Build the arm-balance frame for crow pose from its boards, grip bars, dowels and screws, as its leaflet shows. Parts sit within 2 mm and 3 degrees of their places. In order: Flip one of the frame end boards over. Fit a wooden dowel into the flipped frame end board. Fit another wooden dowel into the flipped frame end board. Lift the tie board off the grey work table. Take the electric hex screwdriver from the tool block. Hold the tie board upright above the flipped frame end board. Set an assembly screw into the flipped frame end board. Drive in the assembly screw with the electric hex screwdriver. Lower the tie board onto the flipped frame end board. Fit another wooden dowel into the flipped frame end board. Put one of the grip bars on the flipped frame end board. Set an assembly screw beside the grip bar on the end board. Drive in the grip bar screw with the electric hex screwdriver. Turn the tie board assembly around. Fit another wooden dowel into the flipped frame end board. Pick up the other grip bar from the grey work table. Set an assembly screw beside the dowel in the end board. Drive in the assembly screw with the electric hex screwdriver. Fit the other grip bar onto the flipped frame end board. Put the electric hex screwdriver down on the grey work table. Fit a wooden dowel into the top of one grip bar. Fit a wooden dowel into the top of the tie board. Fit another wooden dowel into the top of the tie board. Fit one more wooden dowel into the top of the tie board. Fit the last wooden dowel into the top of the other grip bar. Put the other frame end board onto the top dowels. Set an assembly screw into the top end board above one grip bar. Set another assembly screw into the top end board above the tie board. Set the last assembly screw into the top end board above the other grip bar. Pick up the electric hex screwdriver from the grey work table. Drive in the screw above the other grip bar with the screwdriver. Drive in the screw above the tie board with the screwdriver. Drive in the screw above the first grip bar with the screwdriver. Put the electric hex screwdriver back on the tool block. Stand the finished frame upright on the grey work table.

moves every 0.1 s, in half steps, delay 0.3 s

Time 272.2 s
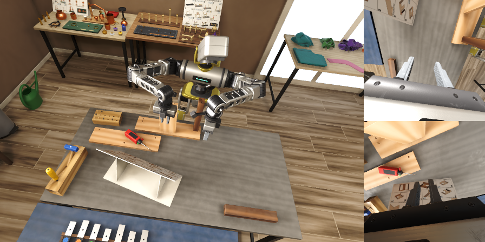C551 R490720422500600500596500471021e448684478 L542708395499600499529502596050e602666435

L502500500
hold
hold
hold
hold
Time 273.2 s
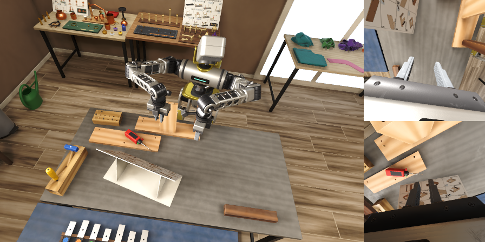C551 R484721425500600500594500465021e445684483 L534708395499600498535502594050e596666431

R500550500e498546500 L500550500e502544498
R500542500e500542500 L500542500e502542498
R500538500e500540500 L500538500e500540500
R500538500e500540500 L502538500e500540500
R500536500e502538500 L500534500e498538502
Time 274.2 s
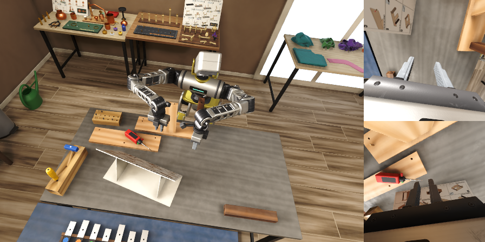C551 R484742425500600501594500465021e445706483 L534730395499600499535502594050e596688431

hold
L518516472492512499460
L535530443484526495460
L544536432479530494462
L540536434480530496500
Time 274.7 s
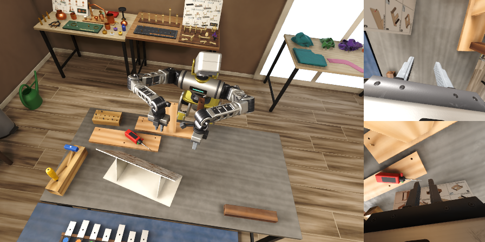C551 R484742425500600500594500465021e445706483 L534730394499600498536502593050e596688431

L540534434480532496500
L540534432480532496500
L540534432479530494500e532516495
L540534434479528494500e530516495
L540532434480530496500e532518495
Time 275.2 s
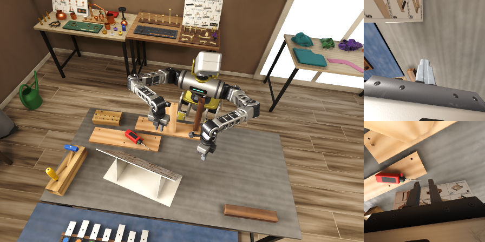C551 R484742425500600500594500465021e445706483 L546740376500598479562516577000e604693428

L540534434479530494500e532524493
L540532434479528492500e528526494
L538532434479528490500
L540532434479528488500
L540534434479526488500
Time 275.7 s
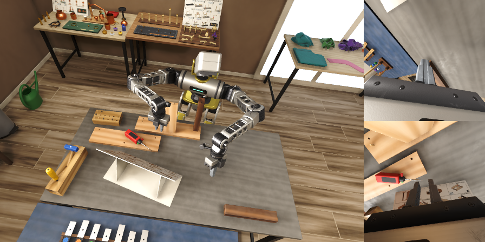C551 R484742425500600500594500465021e445706483 L557749357497592461581525552000e612699426

L540532434479524486500
L540532434479524484500
L540532434477524484500
L542532434477524484500e503524494
L540530434478524482500
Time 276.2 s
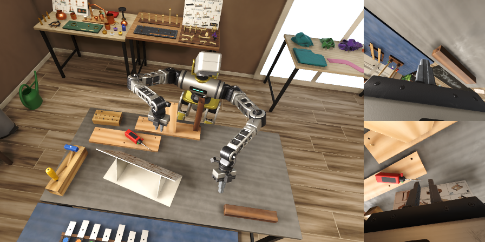C551 R484742425500600500594500465021e445706483 L568758339496583445594521525000e617707424

L539530436478524482500
L539532436479524484500
L537532439479524486500
L526540454483518489500
L516546473489510493500
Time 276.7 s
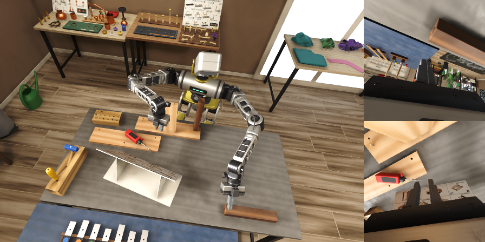C551 R484742425500600500594500465021e445706483 L579767321494571430600508499000e617715422

L505530488
hold
hold
hold
hold
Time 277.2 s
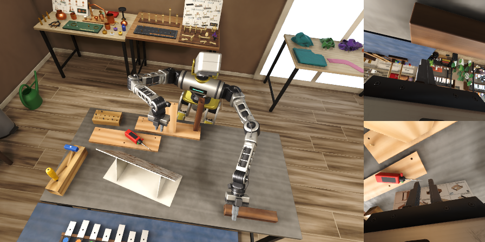C551 R484742425500600500594500465021e445706483 L584776312490564424599500487000e615726420

L500516500500502500500
L498534498
L498542498
L498536502
L506522518
L509508533
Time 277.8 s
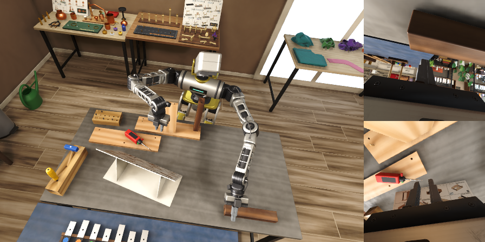C551 R484742425500600500594500465021e445706483 L583780312490564424599500486000e614728420

L514500541
L512502545
L512502545
L512502543
L512502541
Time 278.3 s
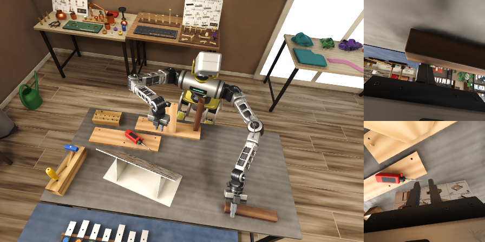C551 R484742425500600500594500465021e445706483 L585784319490564424599500487000e621726421

L512502541
L512502541
L512502541
L512502541
L512502541
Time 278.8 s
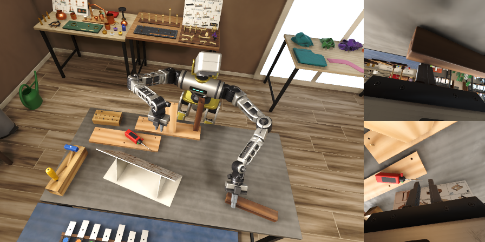C551 R484742425500600501594500465021e445706483 L589784331490564424599500487000e634723426

L512502541
L509502539
L506502524
L501500506
L499488494
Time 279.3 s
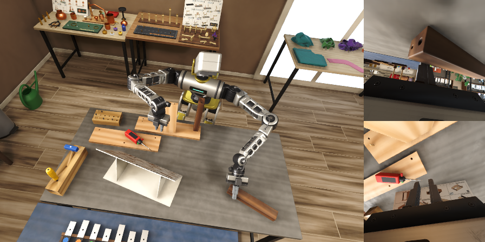C551 R484742425500600501594500465021e445706483 L592784342490564424599500487000e644724432

L497472488e494484497
L495466486e492476497
L497468488e494486497
L497480492e498492500
hold
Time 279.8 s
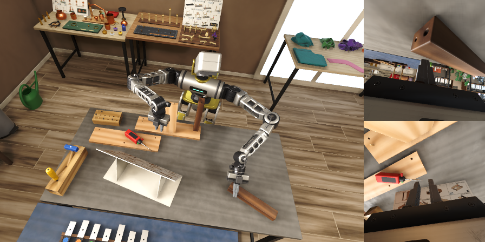C551 R484742425500600500594500465021e445706483 L592780343490564424599500487000e646722434

hold
hold
hold
L507494509499494488540
L514486519498486476540
L514480521498484472540
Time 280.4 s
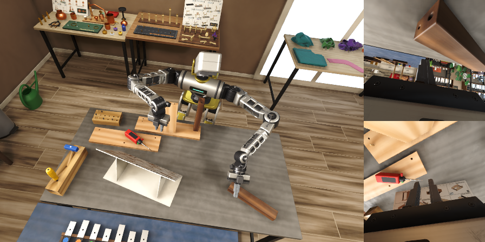C551 R484742425500600500594500465021e445706483 L592777342490564424599500487000e645720433

L516482521499484470534
L516482521499482470500
L516482523497482470500
L514480523497484470500e477498486
L514480521501488468500
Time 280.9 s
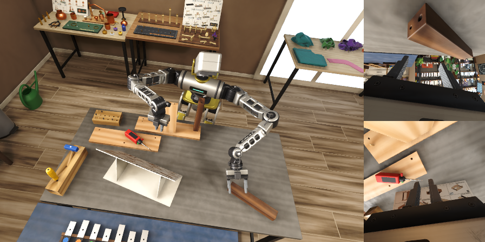C551 R484742425500600500594500465021e445706483 L595773346514563423597477499074e642717432

L509490513514512453500
L502498504527540437500e492494497
L500500500534552431500
L500500500536554429500e498502498
L498498500536554427500
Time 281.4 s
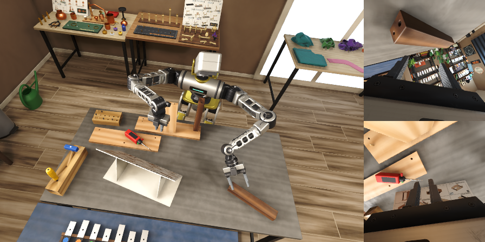C551 R484742425500600500594500465021e445706483 L598768351537556426582443497074e636715429

L502502500536554429500e502506500
L500500498536554429500
L502502500536552429500e502506500
L498498500534554429500
L500500500536554429500e500500500
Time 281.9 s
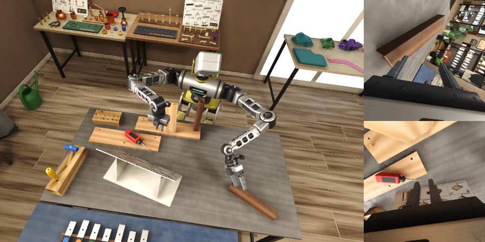C551 R484742425500600500594500465021e445706483 L599769351537556426516418445074e636715429

L500498500536554429500
L502500502534548431500e498502498
L505492510522524448500
L512488517509496463500
L509490515504484472500
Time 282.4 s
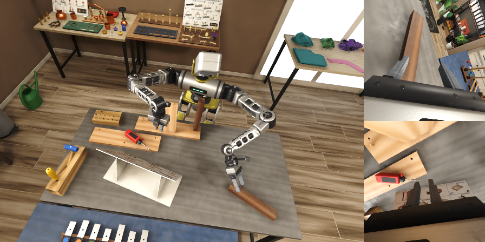C551 R484742425500600500594500465021e445706483 L599768351537556426438456435074e636714429

L509498507504482474500
L506510499504482474500
L502518496504482474500
L499520492504482474500
L499522492502482476500
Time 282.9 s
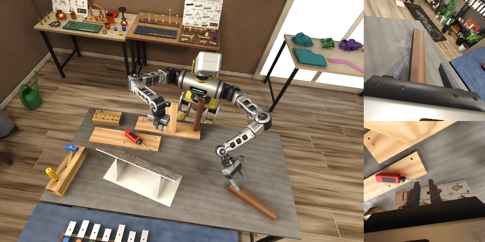C551 R484742425500600500594500465021e445706483 L601767354558547433431484429074e628714425

L500532496503488484500
L500540498501494490500
L500528500
L500510500
hold
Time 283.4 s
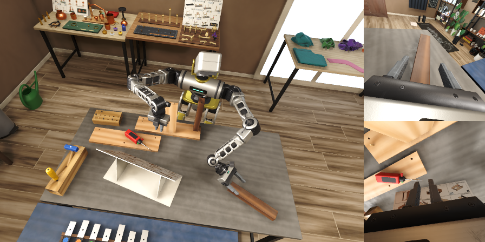C551 R484742425500600500594500465021e445706483 L601774352575535444440500420074e613720420

hold
hold
L511512491
L521526484
L521532486e508530499
L515530489
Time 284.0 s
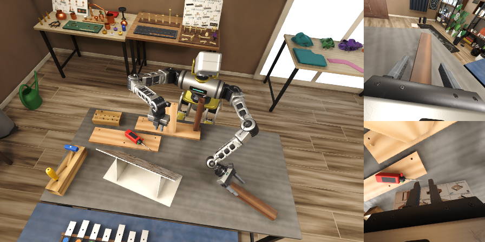C551 R484742425500600500594500465021e445706483 L601777352576534444441500420074e611723420

L511530493
L508526495
L504516498
L500506498
hold
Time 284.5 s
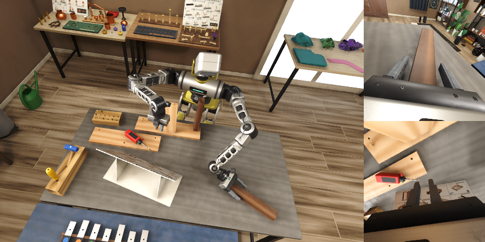C551 R484742425500600500594500465021e445706483 L606785349576534444441500419074e612729419

hold
L500500500500500500460
L500500500500500500460
L500500500500500500460
L500500500500500500490
L500496500500500500490
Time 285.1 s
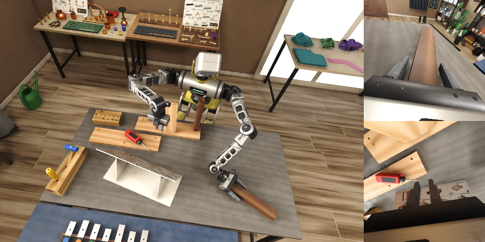C551 R484742425500600500594500465021e445706483 L606786349576534444441500419072e611730419

L500472500500500500490
L500444500
L500424500
L500418500
L500408500
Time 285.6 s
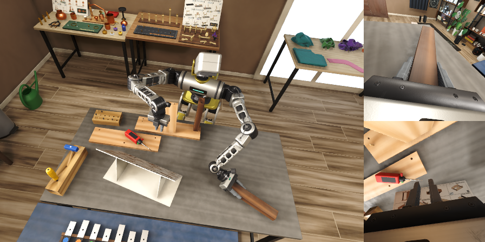C551 R484742425500600501594500465021e445706483 L606783349575535445441500419052e612729419

L500400500e513448509
L500396500e511446511
L500392500e509448513
L500392500e507454513
L500400500e503458514
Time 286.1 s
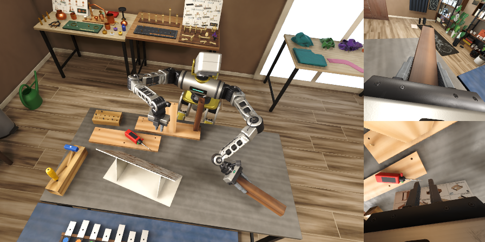C551 R484742425500600501594500465021e445706483 L606759349575535445441500419052e617717421

L500438500
L498478500
hold
L500498500
hold
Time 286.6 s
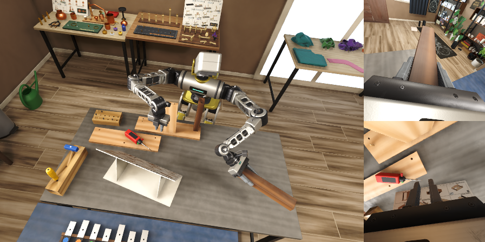C551 R484742425500600501594500465021e445706483 L606736349576535445441500419052e619705425

R500494500e500492500 L500492500e500492500
R500482500e500480500 L500478500e500480500
R500468502e500468500 L500466502e500468500
R500458502e500462500 L500456502e500460500
R500448500e502456500 L500446500e500454502
R500452500e502456500 L500448500e500456500
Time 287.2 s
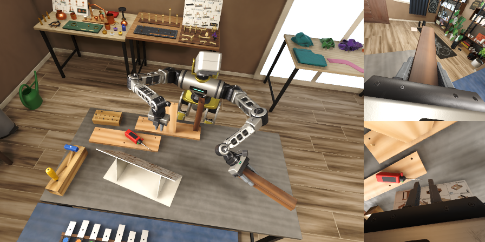C551 R484740425500600501594500465021e445704483 L606734349576535445441500419052e619703425

R500456500e500456500 L498454500498500498500e498458500
R498460500e500458500 L498458500e498458500
R498458500e500460500 L500458500e500458500
R500458502e500460500 L500458502e500458500
R500460502e500460500 L500458502e500460500
